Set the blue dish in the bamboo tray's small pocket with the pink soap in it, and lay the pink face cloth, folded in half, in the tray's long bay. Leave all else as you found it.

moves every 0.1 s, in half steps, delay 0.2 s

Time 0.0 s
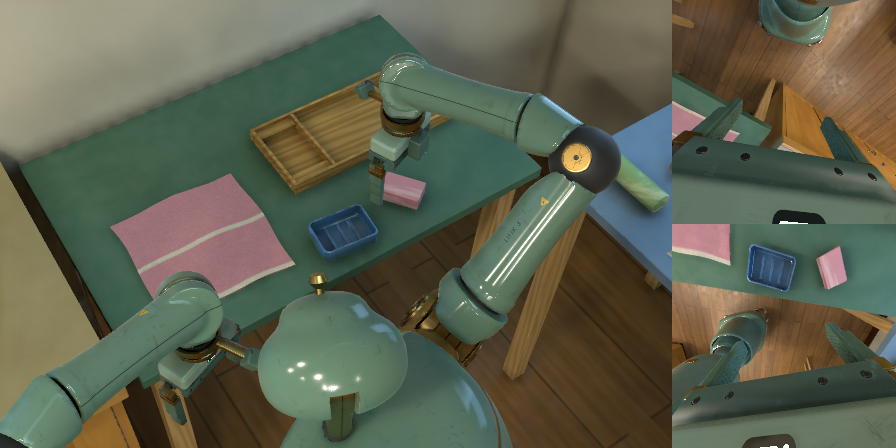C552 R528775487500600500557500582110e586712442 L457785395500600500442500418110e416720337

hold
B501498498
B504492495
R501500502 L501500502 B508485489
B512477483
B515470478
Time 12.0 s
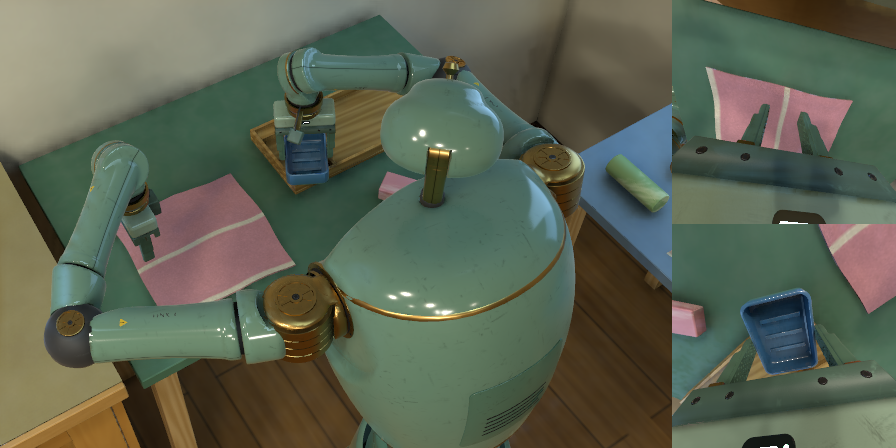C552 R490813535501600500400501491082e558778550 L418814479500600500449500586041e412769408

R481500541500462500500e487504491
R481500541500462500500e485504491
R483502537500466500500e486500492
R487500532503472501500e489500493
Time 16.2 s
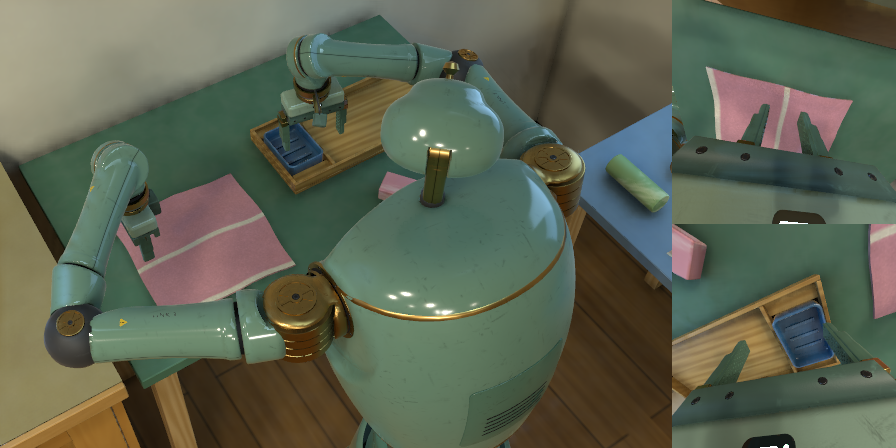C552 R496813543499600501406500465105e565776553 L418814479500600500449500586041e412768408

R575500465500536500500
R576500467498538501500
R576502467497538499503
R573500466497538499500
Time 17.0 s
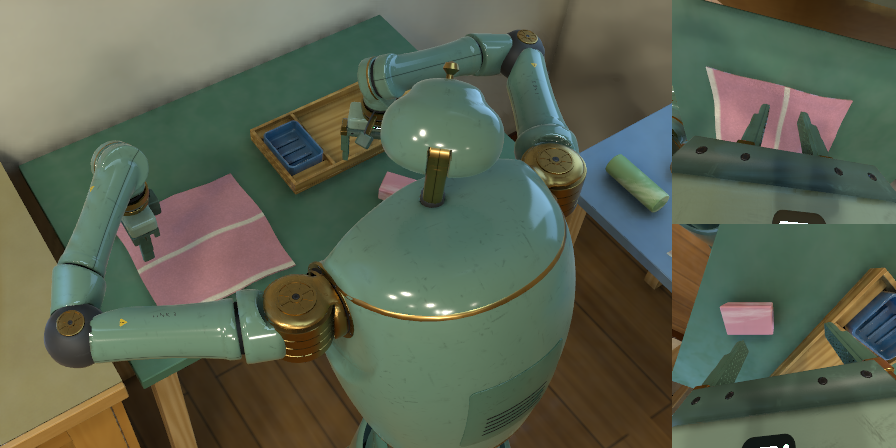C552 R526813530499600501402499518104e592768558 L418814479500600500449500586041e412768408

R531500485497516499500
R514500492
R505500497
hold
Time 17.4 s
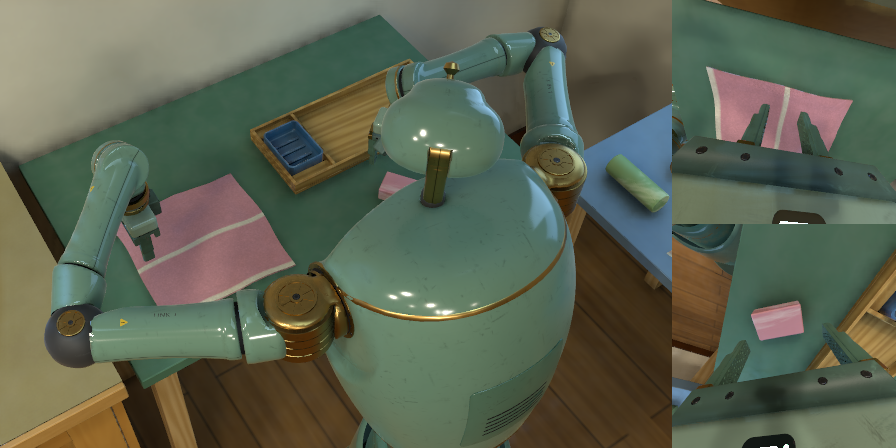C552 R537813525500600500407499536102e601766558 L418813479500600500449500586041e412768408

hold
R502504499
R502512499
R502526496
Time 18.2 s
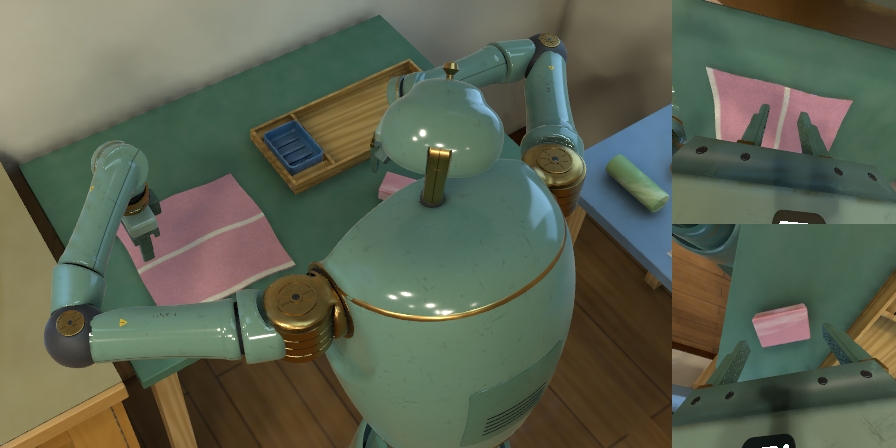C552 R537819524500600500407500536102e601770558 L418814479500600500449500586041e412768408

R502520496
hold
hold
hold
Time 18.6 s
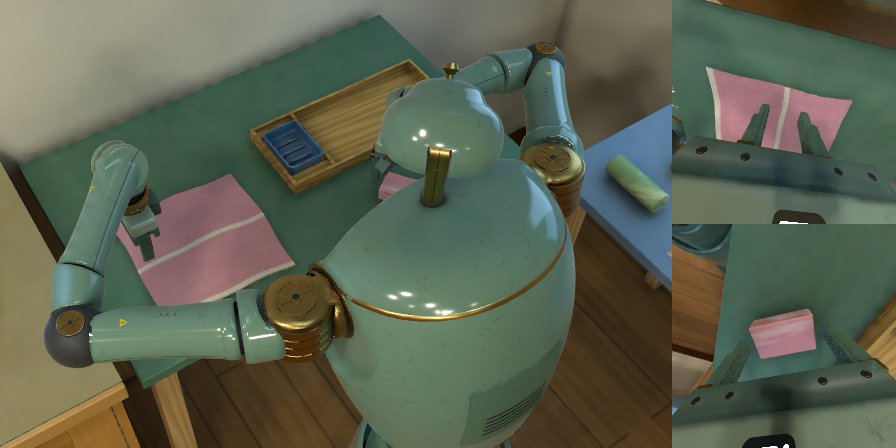C552 R538825524500600500407500537102e602775557 L418814479500600500449500586041e412768408

R500500500500500500460
R500500500500500500460
R500500500500500500460
R502500499500500500490
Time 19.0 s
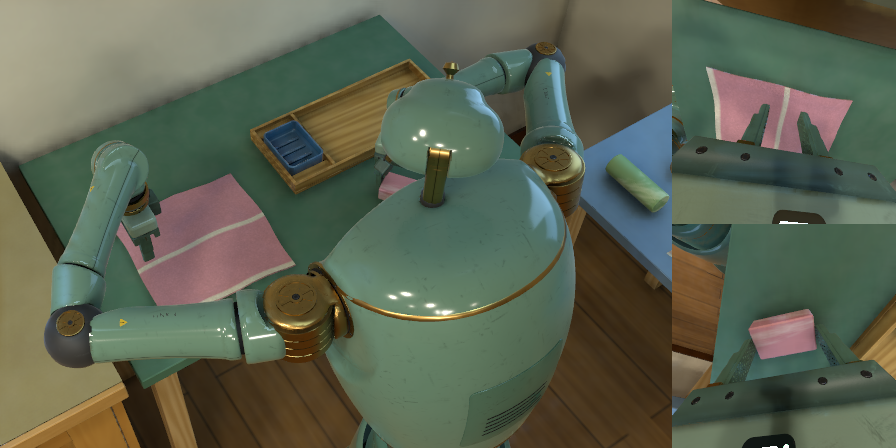C552 R538825524500600500407500537082e602775557 L418814479500600500449500586041e412768408

R502494499500500500490
R502482499500500500490
R500464500
R500444500
R499440498
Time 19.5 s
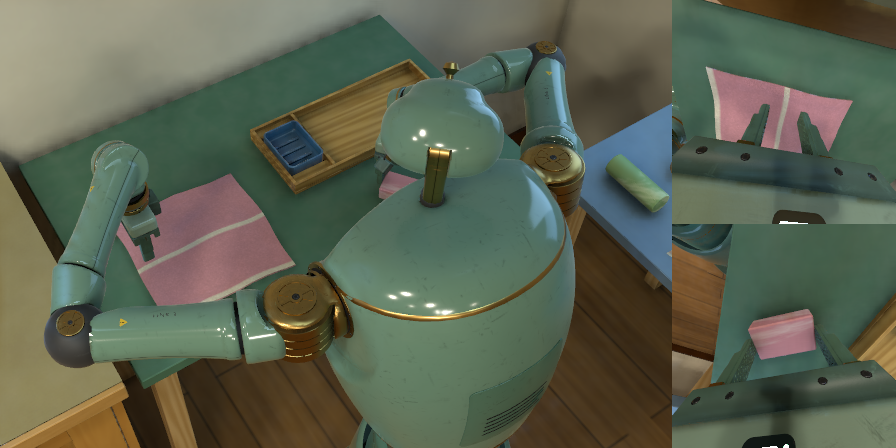C552 R538824524500600500407500537082e602774557 L418814479500600500449500586041e412768408

R501452497
R502472499
hold
hold
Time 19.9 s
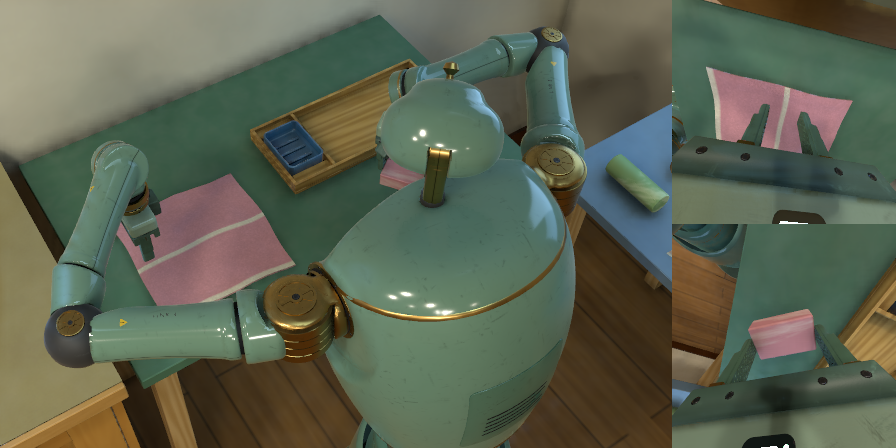C552 R538813524500600500407500537082e601765558 L418814479500600500449500586041e412768408

hold
R489496505501504502500
R474496511501508502500
R452492521500516500500
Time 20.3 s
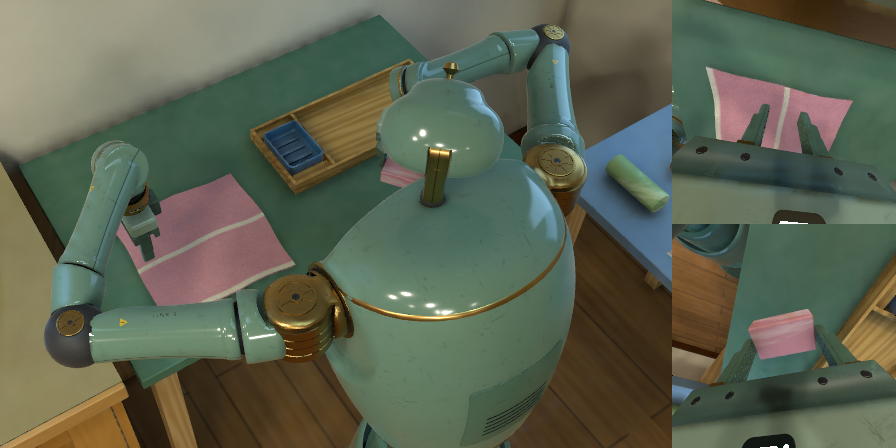C552 R538812524500600500407500537082e602765558 L418814479500600500449500586041e412768408

R432490531502522499500e444498505
R417488540503528501500e432494500
R407490544501530502500
R405492545501532502500
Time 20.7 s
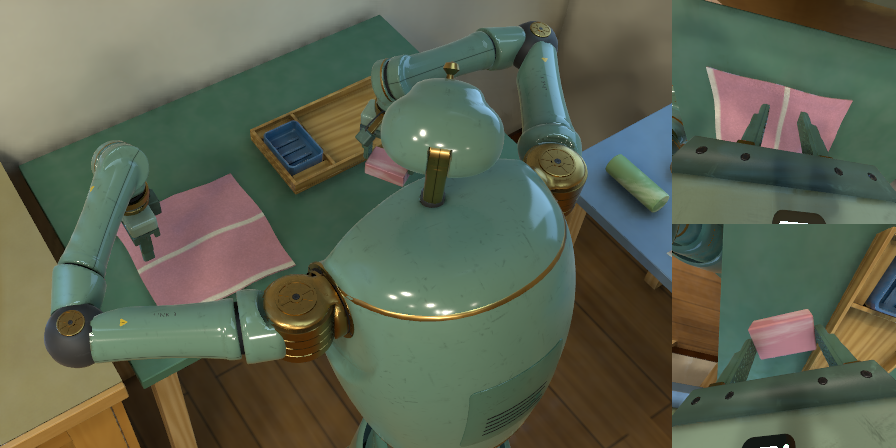C552 R528811528501600500411501546082e594764558 L418813479500600500449500586041e412768408

R405494545502532503500
R404494546502532503500
R405498545502530503500
R408502541502530503500
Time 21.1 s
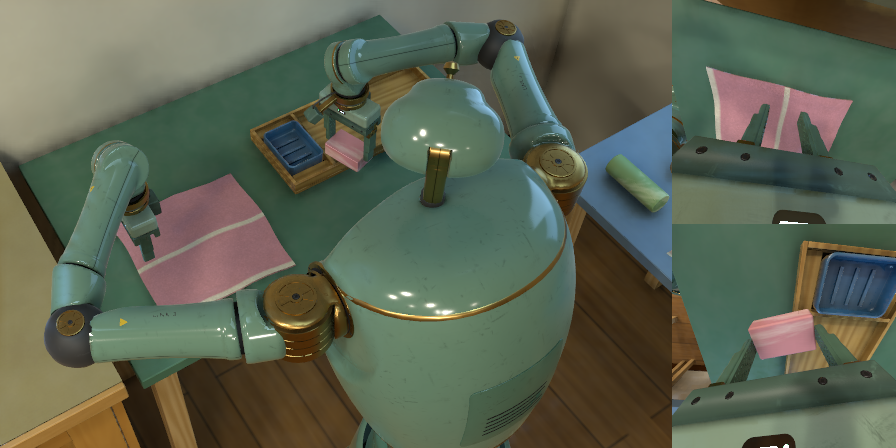C552 R509810537501600500424501565082e578762557 L418814479500600500449500586041e412768408

R416506539502528503500
R435510531503522501500
R454518521503516501500
R475524513
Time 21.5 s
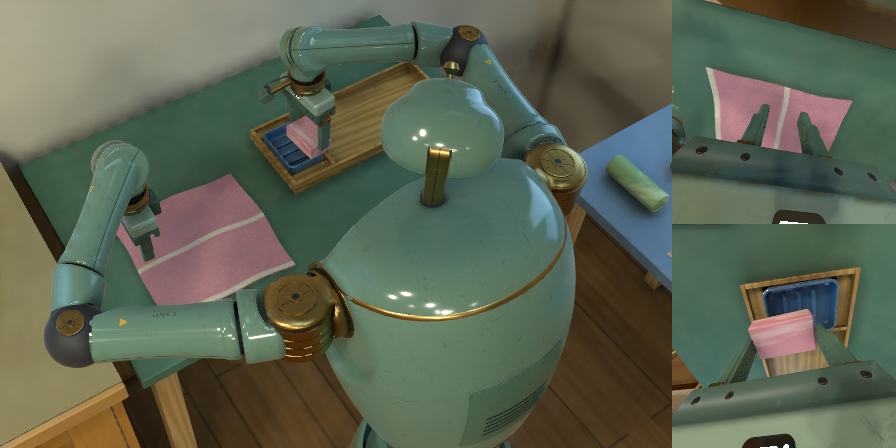C552 R489810546500600499440501580082e561761552 L418814479500600500449500586041e412768408

R492528505
R500532500
R502530499
R502524499
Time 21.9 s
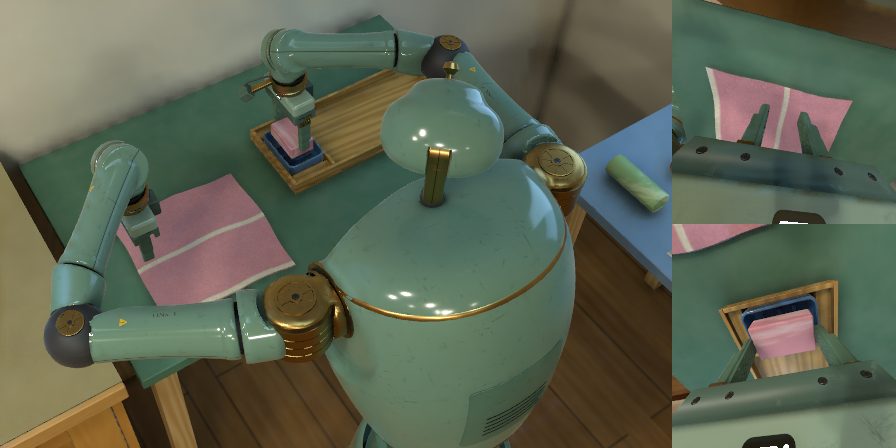C552 R483815549501600500446500584082e555765549 L418814479500600500449500586041e412768408

R500518500500500500514
R502510499500500500509
hold
hold
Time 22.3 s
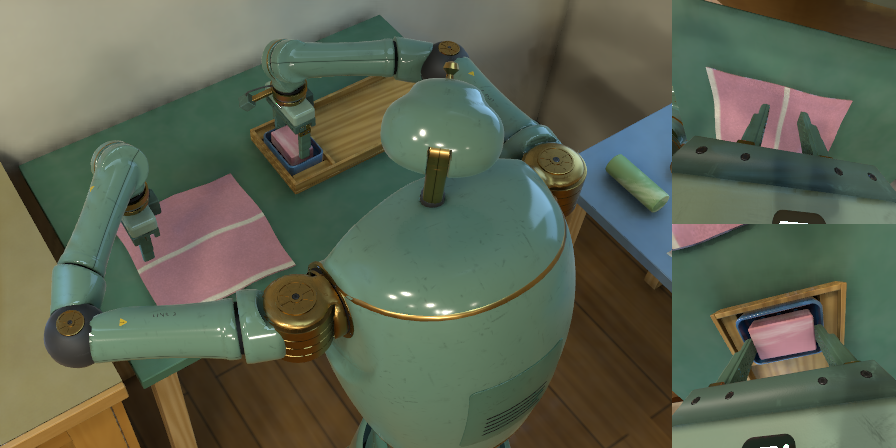C552 R483820549500600500446500584083e555768549 L418813479500600500449500586041e412768408

hold
hold
R501490502
R500476500501502502497
R497460492
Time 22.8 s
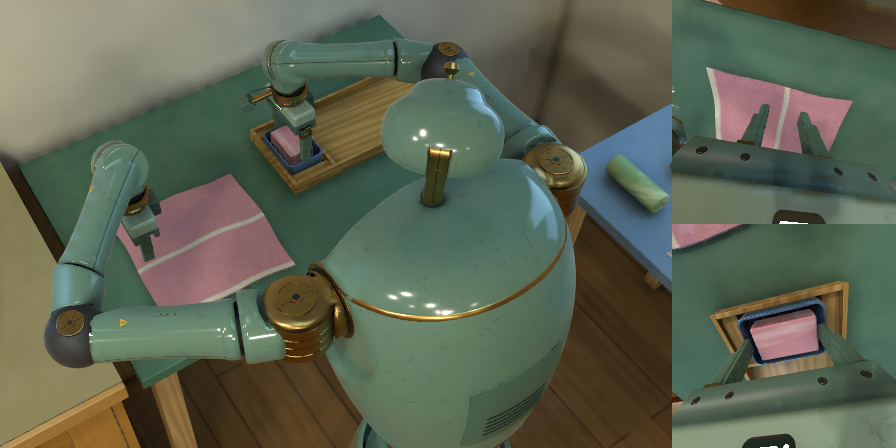C552 R483821549501600500446500584091e555768549 L418814479500600500449500586041e412768408

R493454478500500500488
R480466453500500500500
R471484431502502499488
R466498415
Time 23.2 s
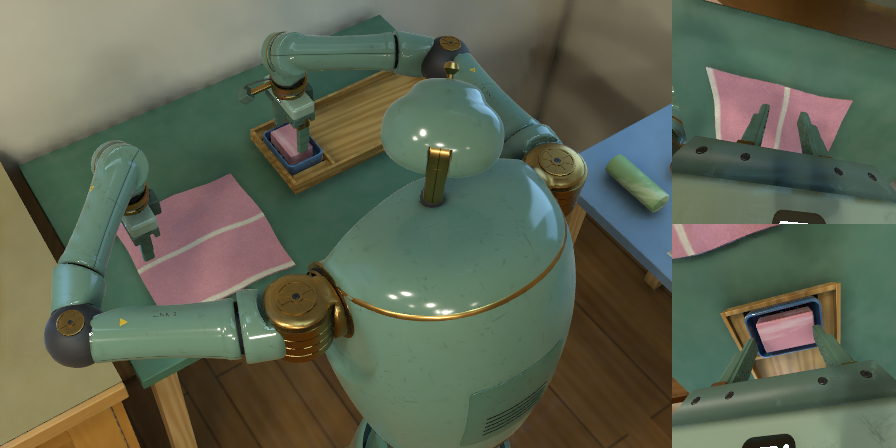C552 R482814547500600500446500584077e555764549 L418813479500600500449500586041e412768408

R462502408501502502488
R460504407
R462504408500502500490
R464502412
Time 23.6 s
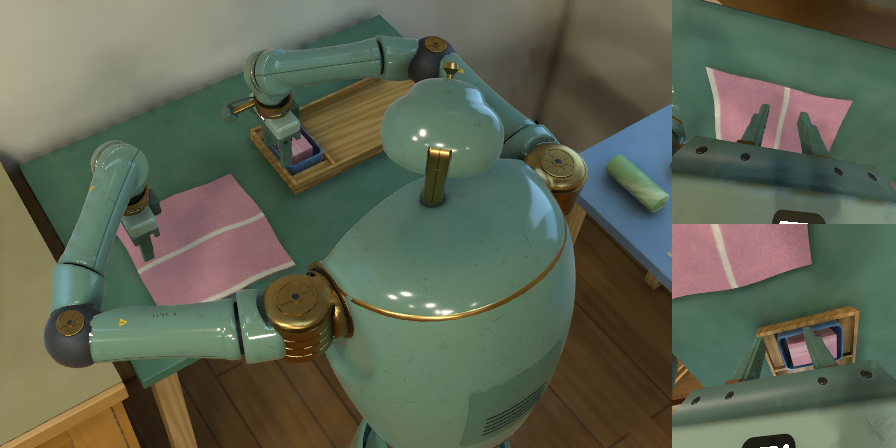C552 R475813531500600501448499585053e547761543 L418814479500600500449500586041e412768408

R469502420498500501497
R478502443499500503500e469506472
R487502464
R494500483
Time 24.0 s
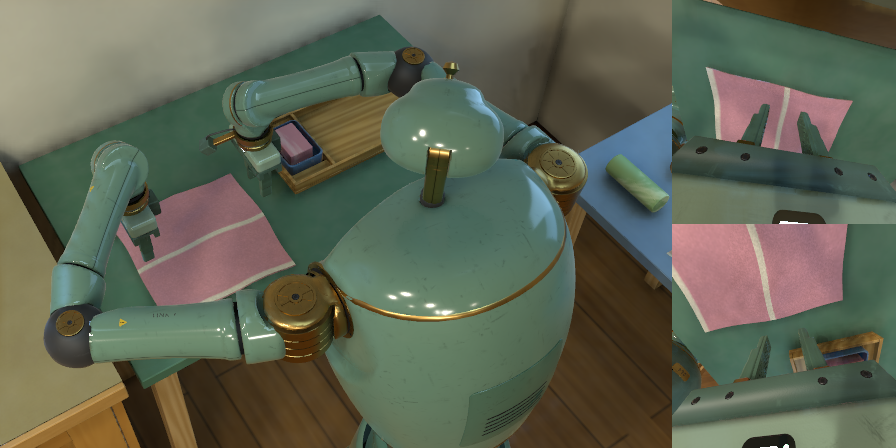C552 R468813512501600500448500586040e537759535 L418814479500600500449500586041e412768408

R499498494500500500500
R500498500
hold
R500500500 L500500500
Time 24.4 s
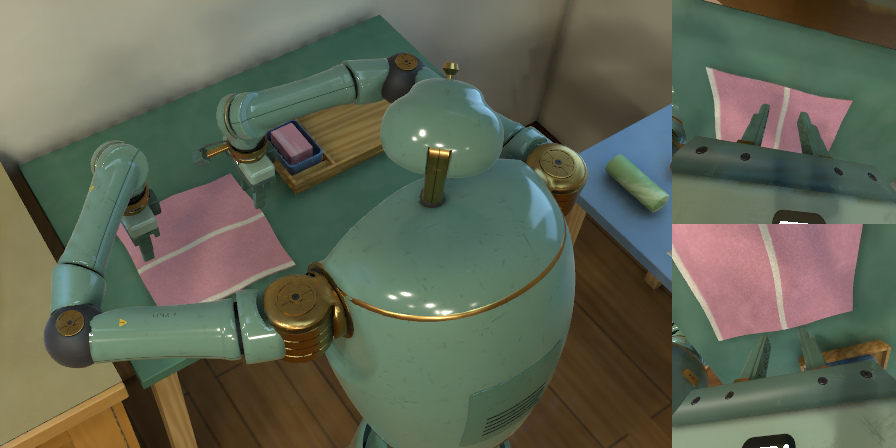C552 R466814507500600500448500586040e534760532 L418814479500600500449500586041e412768408

R501508497 L502508499
R501518497 L501518497
R500538496500502500500 L500536496500502500500
R500552493 L500550496
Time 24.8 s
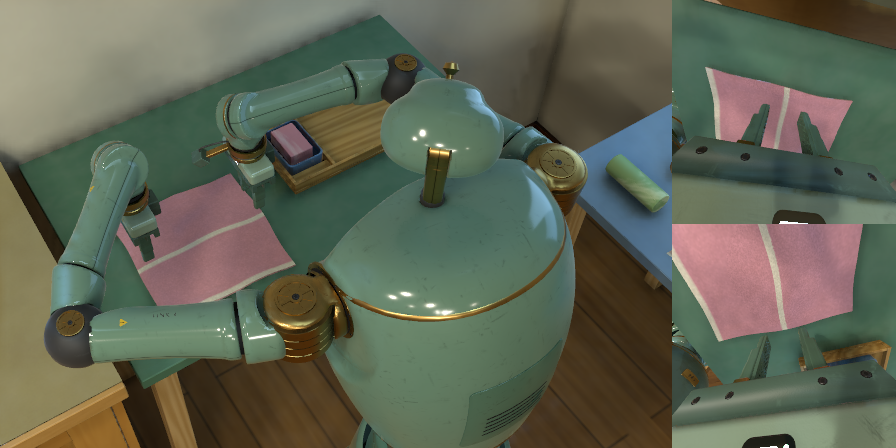C552 R466814507500600500448500586040e534761532 L418814479500600500449500586041e412769408

R500556493 L500554496
R499550494 L500548496
R500538496 L501536497
R501526497 L501526497
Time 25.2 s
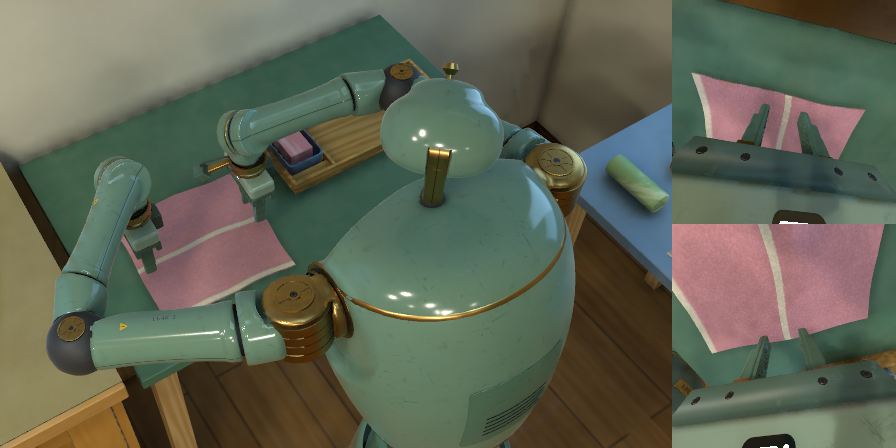C552 R466824506500600500449500586040e533767532 L418824478500600500449500586041e412772407

R502516499 L502516499
R502510499500502500488 L502510499500502500490
L502508499500502500490
R502508499500500500490 L502510499500500500490
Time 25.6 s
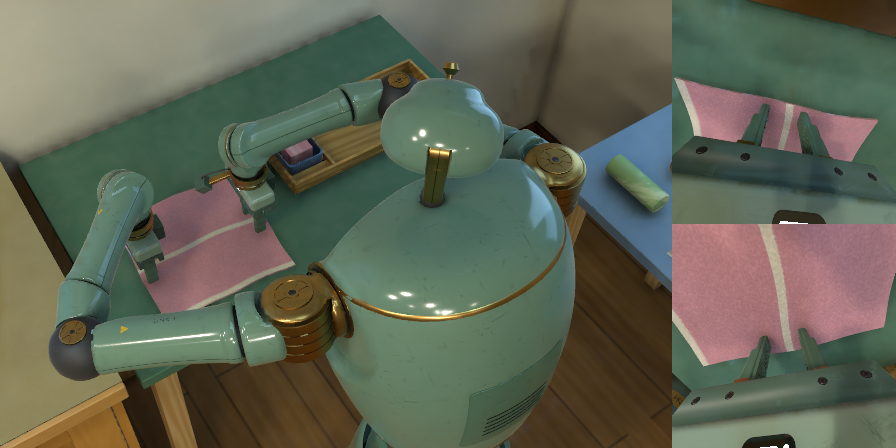C552 R465830506500600500449500586040e533771531 L418829478500600500449500586041e413775406

R499510503500500500490 L500510500500500500490
R499510503500500500490 L500510500497500499490
R499508503500500500490 L500510500497500499490
R499508506502500499490 L498510501500500500490
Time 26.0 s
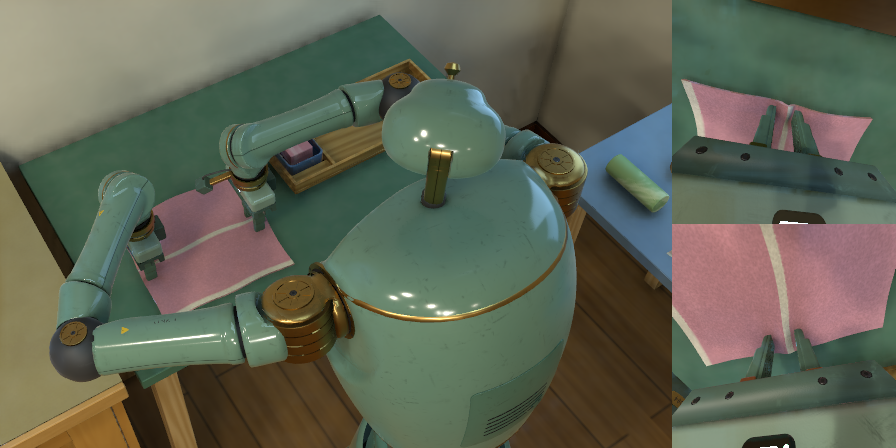C552 R466830505500600500450500587029e533771531 L418829478500600501450499587023e413775406

R499506506502500499490 L500508500500500500493
R499504506503500501494 L500506500500500500493
R500498504501500502494 L500500500
R499490503 L500492500
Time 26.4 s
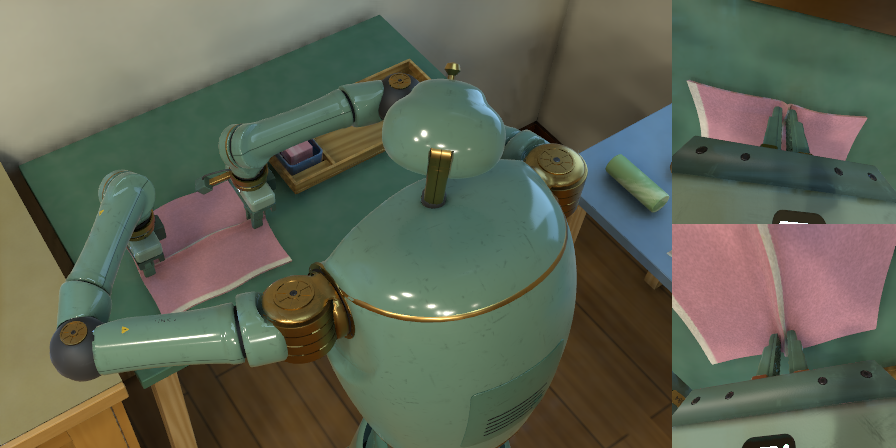C552 R466830505500600500450500586012e533771531 L418829478500600500450499586008e413775406

R501474502 L502474499
R502456499 L502458499
R502448499502500499490 L502448499
R502452499 L500450500
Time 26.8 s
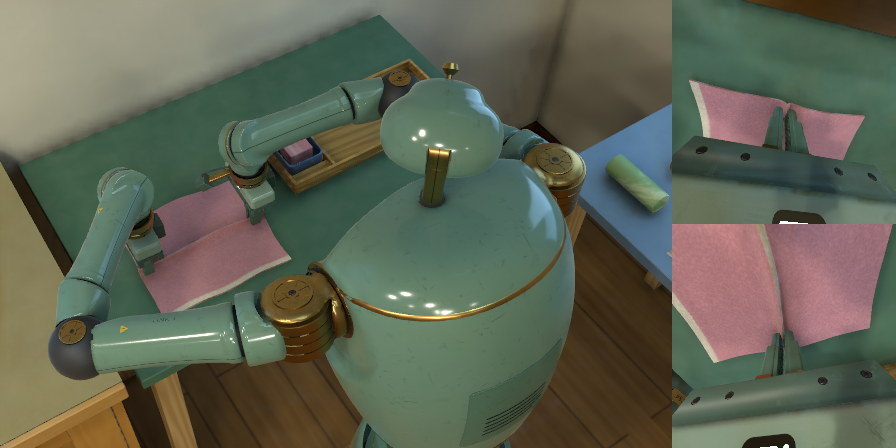C552 R465828506500600500450500586005e533770532 L418827478500600500450500587006e413774406

R500464500 L499462498
R500476500 L500478500
L500488500
R502496499
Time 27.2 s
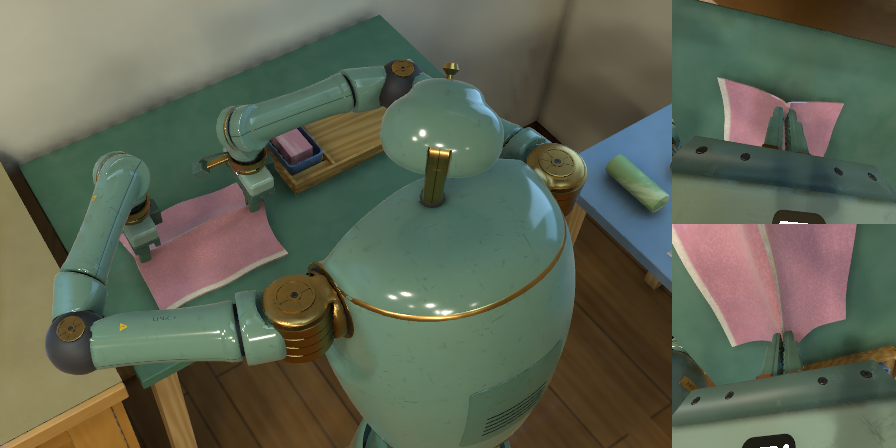C552 R465819506500600501450500586005e533763532 L418818478500600500450500587006e412770406

hold
L502500499
R500498500 L502498499
R500486500 L502486499
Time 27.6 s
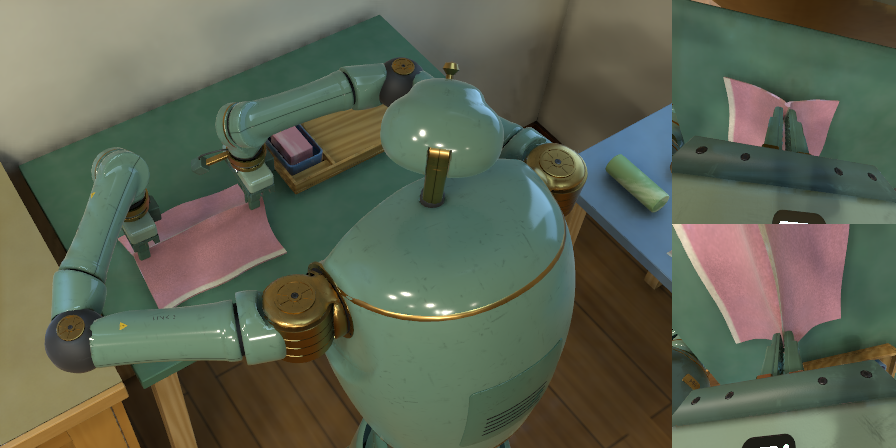C552 R465817506500600500450500586005e533762531 L418817478500600500450500587006e412770407

R502468499501500502500 L500470500
R502442499504500502500 L500442500503500501500
R502420499504500502500 L502418499504500502500
R502404499504500502500 L502402499505500504500
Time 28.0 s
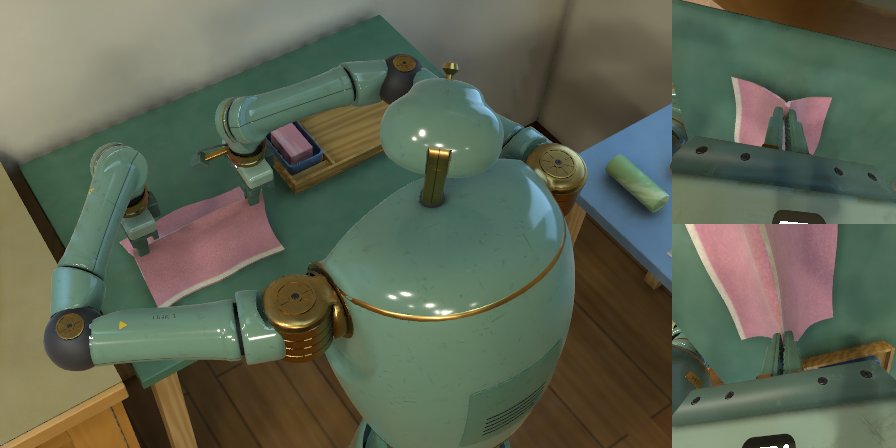C552 R465813506499600501450499586005e534760531 L418812478500600500450500587006e412769407

R504402502507500503500 L504404502505500504500
R513412513508500505500 L511414514507500503500
R523432526508500505500 L522432528508500505500
R537452548509500504500 L539452547509498506500
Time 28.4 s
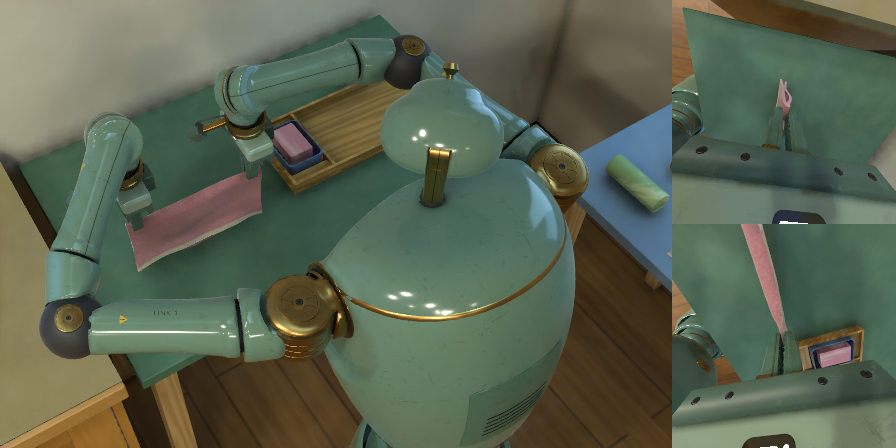C552 R466794506497600505450494586005e535748529 L418793478497600505450495586006e412762408

R549472564509500504500 L551472562509498506500
R559488576510500505500 L559488576510500505500
R566494583511498507500e576510561 L566496583511500507500
R569498587513498506500 L569500584513498506500
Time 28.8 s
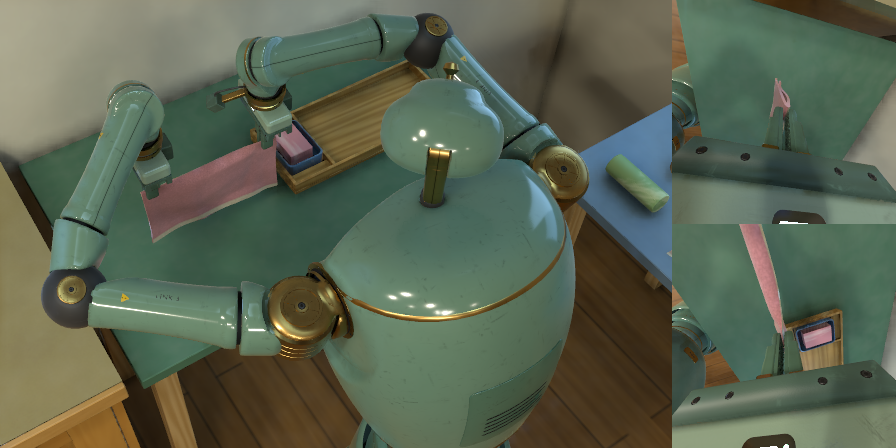C552 R474785517493599511450487586004e543740535 L427784489493599511450487585006e413756417

R566500586513500506500 L567500585514498508500
R565500585512500504500 L566500583514500508500
R566498583512498504500 L569500584513500506500
R567498585513498506500 L569500584513500506500
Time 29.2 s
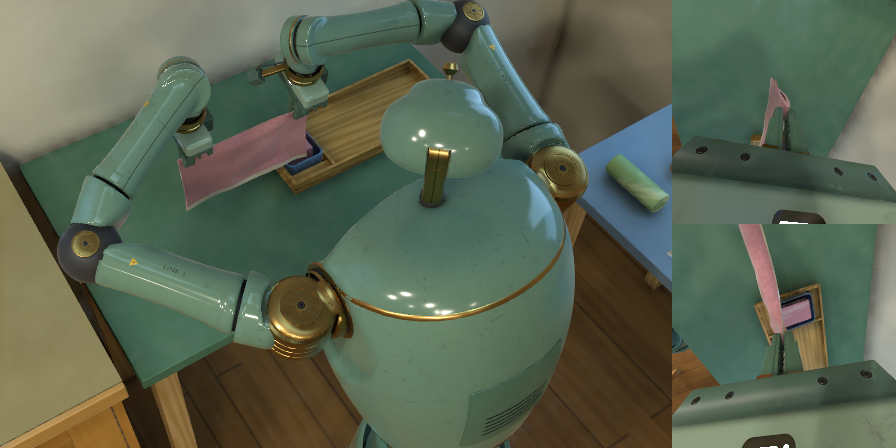C552 R489785538487597521450476583004e564744549 L442784510487597520450476583006e417753438

R567500585511498507500e585532530 L570500586514500508500
R567500585511500507500e581540525 L567500585514498508500e548504583
R566498586511500507500 L567500585514498508500
R566498586513500506500 L567502585514500508500
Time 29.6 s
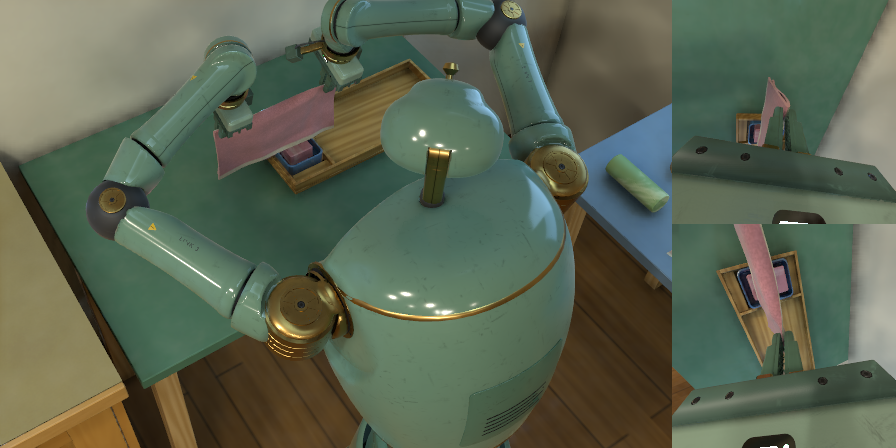C552 R501785554483595528451467581004e578748554 L455784525483595527451468581006e423752452

R565500585513498506500 L567500585514500508500
R566498583514498508500 L567500585514500508500
R566498583513500509500 L566500583514500508500
R566498586511500507500 L567500585514500508500
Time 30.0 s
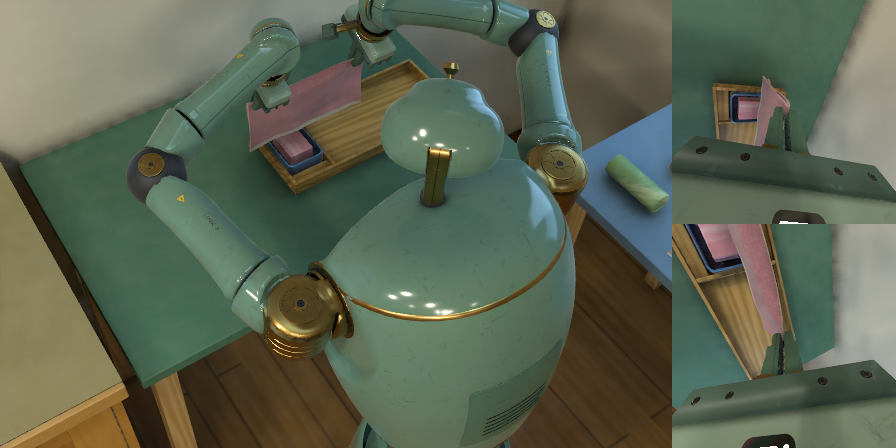C552 R515785573478591535452458577004e594756557 L468784544478591535452458577006e435752468

R565500585511500507500 L567500585514498508500
R560506578513498506500 L563506578514498508500
R555512572511498507500 L556514571513500506500
R544526560510500505500 L545528561510502505500
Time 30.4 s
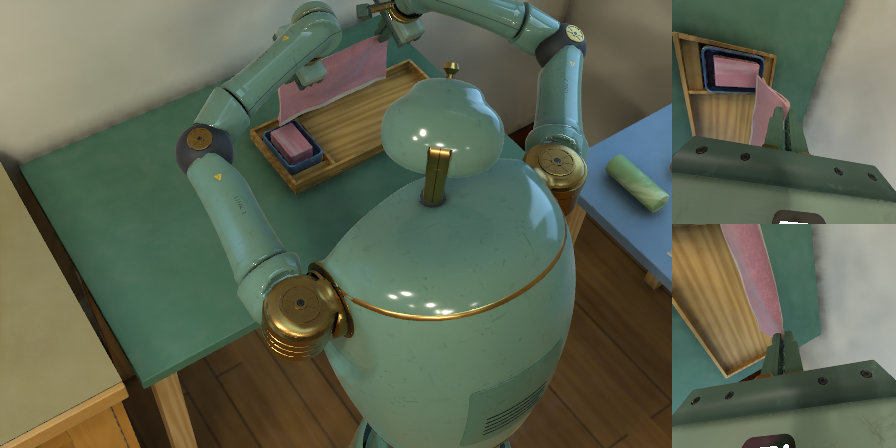C552 R529785591473586543454449573004e608763556 L482784562472586542454450573006e453753482

R534540547508500505500 L535540549510502505500
R525552529507500503500 L525552532
R520558513 L520560516
R521560492500500500500 L521562492500500500500
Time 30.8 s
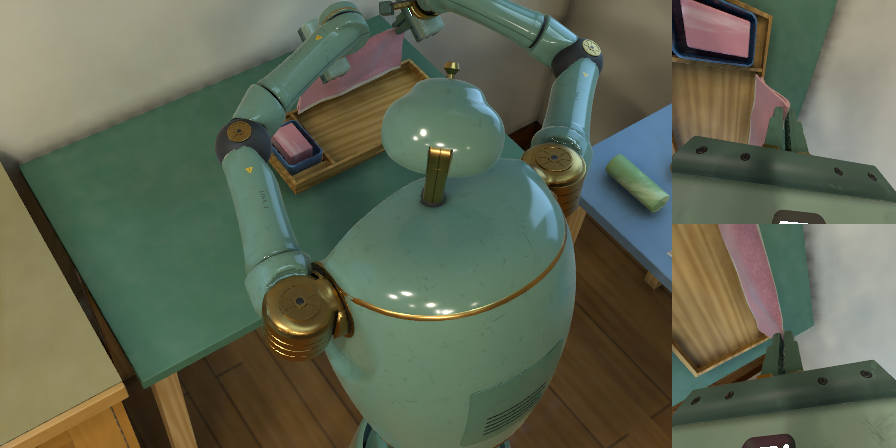C552 R537792604470583548456444570004e617770554 L491791574469582547456443570006e467757489

R524556473496500498500 L524558473498500497500
R527554460493500497500 L527554460495500496500
R528552454492500495500 L528552454492500495500
R530552453491500496500 L530550453492500495500
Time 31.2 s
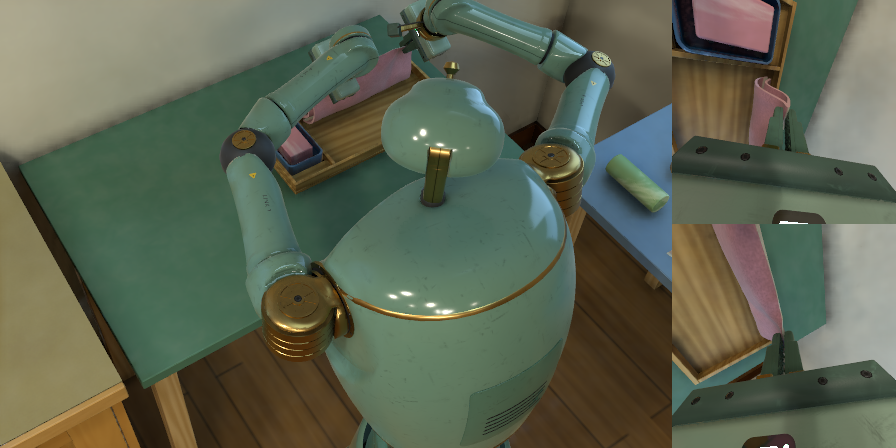C552 R542804601471583547455444570004e624775551 L496804572470583547455444570006e468764490

R530550453490500495500 L528548454491500494500
R527544457490500495500 L525544456489500493500
R522538460489500493500 L522538460489500493500
R522532463487500491500 L522532463487500494500
